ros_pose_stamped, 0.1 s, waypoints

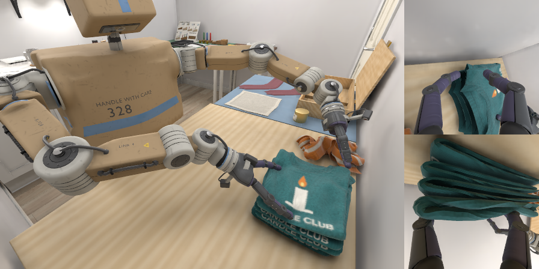R 589 131 80, 70 54 -47, -61 79 0, 126, tips 0 -74 146, 0 74 147. L 674 325 107, 60 -63 -49, -9 -67 74, 44, tips 0 30 146, 0 -30 147. Base. Camera 688 -228 468, -61 55 -57, 68 74 -1
right_pose: {position: {x: 0.5890, y: 0.1312, z: 0.0798}, orientation: {x: -0.277, y: 0.812, z: 0.169, w: 0.486}}
right_gripper: {position: 0.1261}
right_thumb: {thumb_x: 0.0000, thumb_y: -0.0745, thumb_z: 0.1458}
right_index: {index_x: 0.0000, index_y: 0.0740, index_z: 0.1466}
left_pose: {position: {x: 0.6744, y: 0.3254, z: 0.1074}, orientation: {x: 0.859, y: 0.091, z: 0.309, w: 0.397}}
left_gripper: {position: 0.0436}
left_thumb: {thumb_x: 0.0000, thumb_y: 0.0304, thumb_z: 0.1458}
left_index: {index_x: 0.0000, index_y: -0.0298, index_z: 0.1465}
base: {forward: 0.0000, left: 0.0000, turn_left: 0.000}

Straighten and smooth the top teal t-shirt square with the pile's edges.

right_pose: {position: {x: 0.5894, y: 0.1313, z: 0.0783}, orientation: {x: -0.279, y: 0.813, z: 0.163, w: 0.484}}
right_thumb: {thumb_x: 0.0000, thumb_y: -0.0748, thumb_z: 0.1462}
right_index: {index_x: 0.0000, index_y: 0.0719, index_z: 0.1467}
left_pose: {position: {x: 0.6807, y: 0.3237, z: 0.1095}, orientation: {x: 0.859, y: 0.086, z: 0.320, w: 0.392}}
left_thumb: {thumb_x: 0.0000, thumb_y: 0.0305, thumb_z: 0.1458}
left_index: {index_x: 0.0000, index_y: -0.0300, index_z: 0.1465}
base: {forward: 0.0000, left: 0.0001, turn_left: -0.001}
